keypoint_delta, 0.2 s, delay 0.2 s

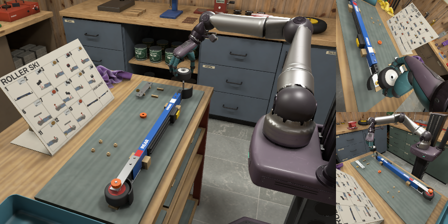R 68 542 1140, 0 100 0, -93 0 -37, 63, tips 15 5 124, 24 82 125, 6 82 125, -10 43 56, -22 41 51. Base. Camera 676, 0 55 83, 100 -1 0

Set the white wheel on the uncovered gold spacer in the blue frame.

R503506501488500495515501506t501518499i499491499m500491498r500499500l500500500
